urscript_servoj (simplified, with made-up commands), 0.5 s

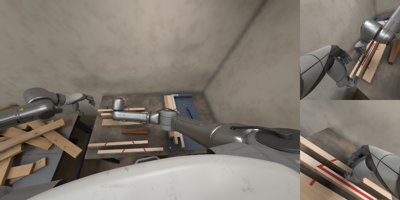R joints 41 -4 -68 61 5 -68 85, 603 151 52, -8 9 -99, 99 -9 -9, 23, tips 15 31 135, 25 70 135, 6 71 136, -11 71 132. L joints 38 84 -64 125 64 -32 19, 522 323 251, -7 -5 -100, -76 65 2, 62, tips 12 -12 134, 25 -90 136, 7 -90 136, -11 -90 131. Torso joints 924. Base. Head -10 54. Camera 127 -9 804, 57 -11 -81, -18 -98 0
right: servoj([0.7148, -0.0714, -1.1883, 1.0584, 0.0797, -1.1929, 1.4895])
right: rq_move(198)
right: set_thumb([0.015, 0.031, 0.135])
right: set_index([0.025, 0.070, 0.135])
right: set_middle([0.006, 0.071, 0.136])
right: set_ring([-0.011, 0.071, 0.132])
left: servoj([0.6589, 1.4653, -1.1240, 2.1873, 1.1180, -0.5632, 0.3385])
left: rq_move(102)
left: set_thumb([0.012, -0.012, 0.134])
left: set_index([0.025, -0.090, 0.136])
left: set_middle([0.007, -0.090, 0.136])
left: set_ring([-0.011, -0.090, 0.131])
set_torso([0.924])
set_base([0.000, 0.000, 0.0000])
set_head([-0.1799, 0.9495])

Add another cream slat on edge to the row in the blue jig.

right: servoj([0.7295, -0.0656, -1.2228, 1.0437, 0.1021, -1.1725, 1.5176])
right: rq_move(204)
right: set_thumb([0.015, 0.034, 0.135])
right: set_middle([0.006, 0.069, 0.136])
right: set_ring([-0.011, 0.068, 0.132])
left: servoj([0.6592, 1.4661, -1.1239, 2.1876, 1.1196, -0.5629, 0.3377])
left: rq_move(101)
left: set_thumb([0.013, -0.011, 0.134])
left: set_ring([-0.011, -0.091, 0.131])
